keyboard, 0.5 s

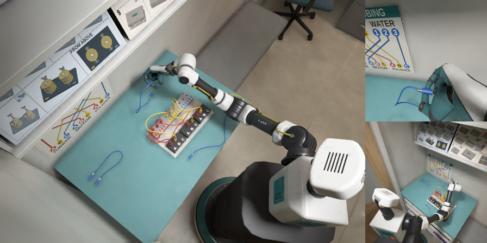R -104 1075 663, -44 76 -47, -73 -1 68, 2, tips 18 34 106, 18 58 108, 6 44 66, -10 42 59, -22 41 54. Base. Camera 1272, 5 91 41, 100 -5 0

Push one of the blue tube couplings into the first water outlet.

> a55 r104 s62 k8 e2 j8 x2 thumb 1 1 0 index 1 -2 0
